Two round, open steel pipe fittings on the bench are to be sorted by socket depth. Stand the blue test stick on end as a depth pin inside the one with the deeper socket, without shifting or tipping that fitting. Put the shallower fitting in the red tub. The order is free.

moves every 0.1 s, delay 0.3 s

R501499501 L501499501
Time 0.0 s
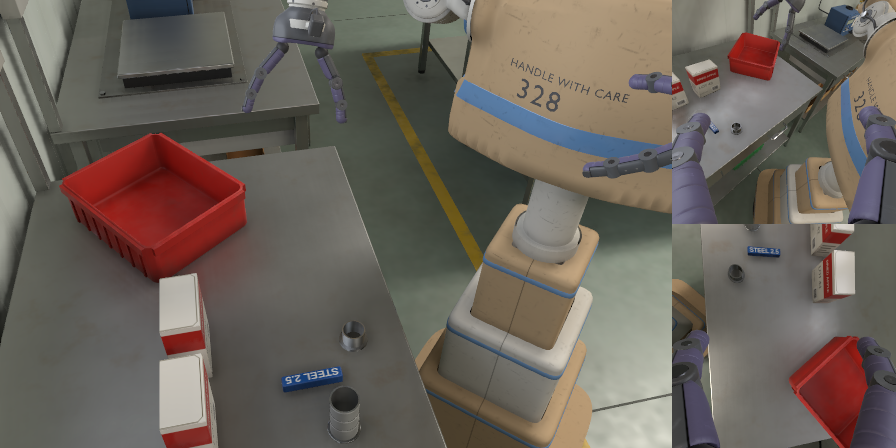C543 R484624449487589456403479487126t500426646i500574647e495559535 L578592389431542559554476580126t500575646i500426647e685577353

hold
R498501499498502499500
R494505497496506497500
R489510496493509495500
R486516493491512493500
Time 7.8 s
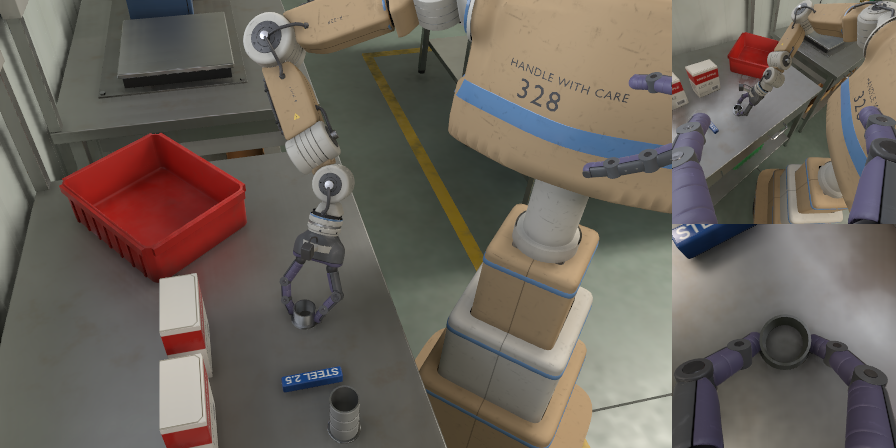C543 R486711420479582447407500537034t500475646i500525647e474621498 L578592389431542559554475580126t500575646i500426647e685577353

R490482509t500505499i500493499
R481474516500503500500
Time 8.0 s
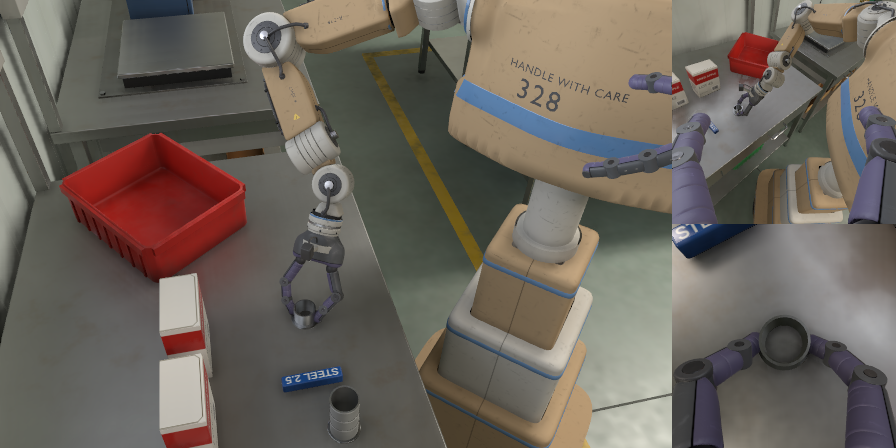C543 R486711420479582447407500537032t500476646i500524646e474621498 L578592389431542559554475580126t500575646i500426647e685577353

R473470521500506500500i500492498
R468469525500510500500t500507498i500489497
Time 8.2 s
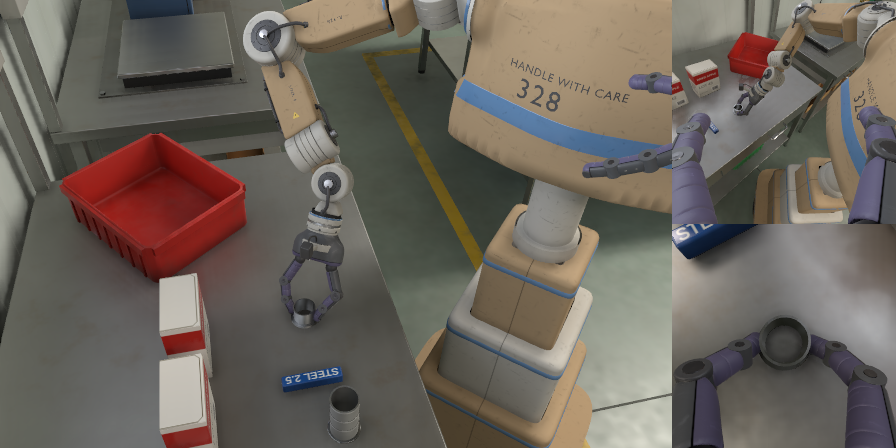C543 R486709420479582447407500537032t500476646i500524646e473620499 L578592389431542559554475580126t500575646i500426647e685577353

R465469527500515500500t500508497i500487496
R465469528500518500500t500509497i500486496
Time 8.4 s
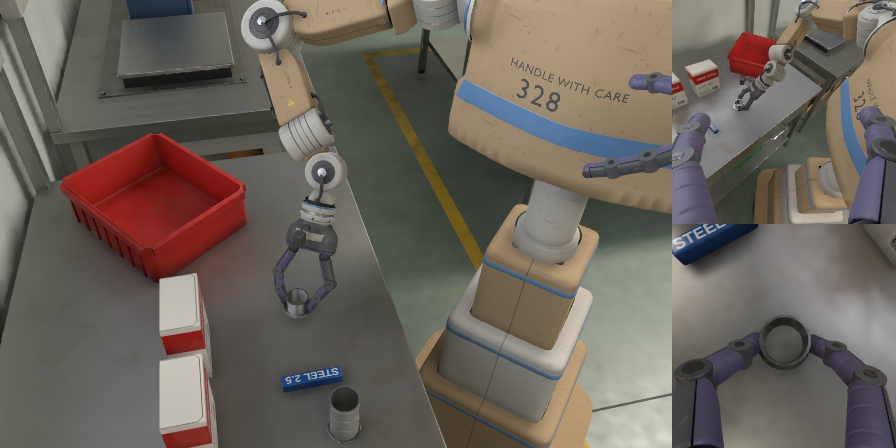C543 R482704423478582447408500539033t500476646i500525647e472616504 L578592389431542559554475580126t500575646i500426647e685577353

R464470528500518500500t500510497i500484495
R463471529500518500500t500511497i500483495
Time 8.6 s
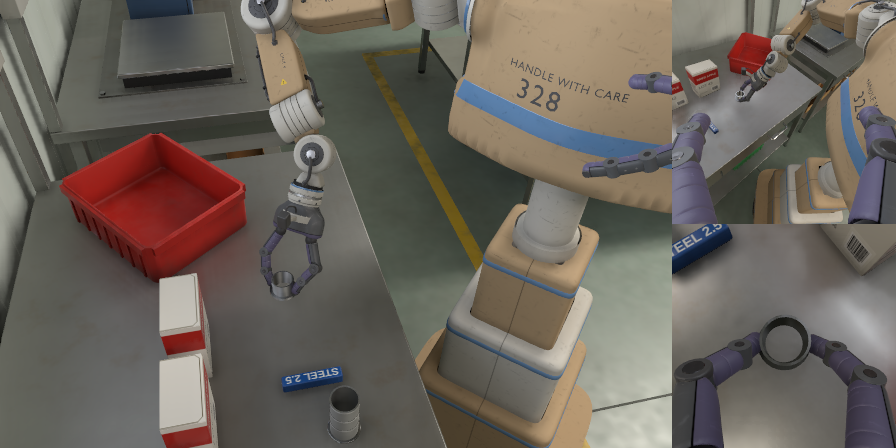C543 R475698429474582449411500545033t500476646i500525647e472611511 L578592389431542559554475580126t500575646i500426647e685577353

R463472529501518501500
R462473530501519501500
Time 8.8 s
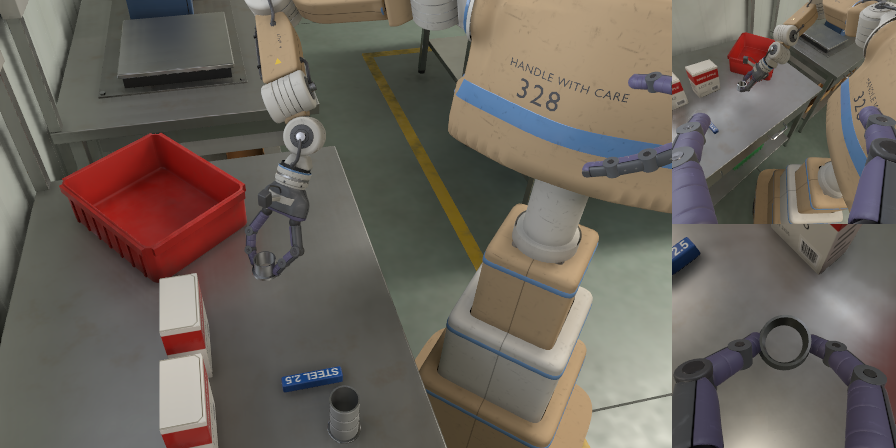C543 R467692435468582452417501556032t500476646i500525647e473606516 L578592389431542559554475580126t500575646i500426647e685577353

R461475530500519500500
R461481530500518500500
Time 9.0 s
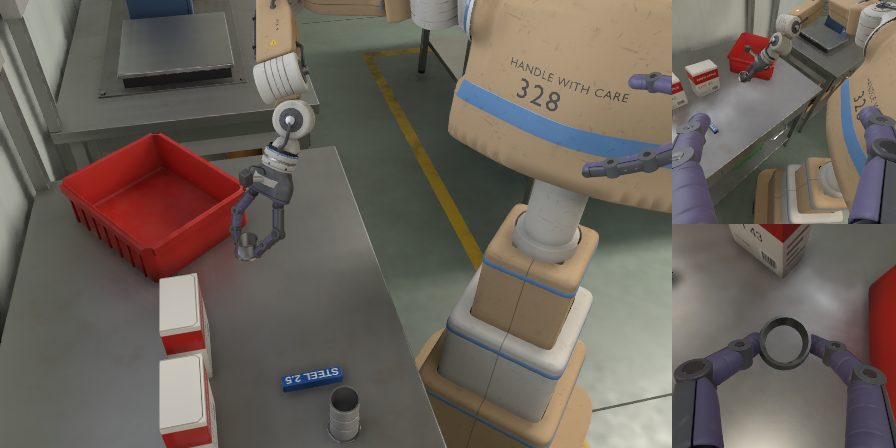C543 R459686441463582456425501566032t500476646i500524647e475603522 L578592389431542559554475580126t500575646i500426647e685577353

R459486531501518501500
R458496532501518501500
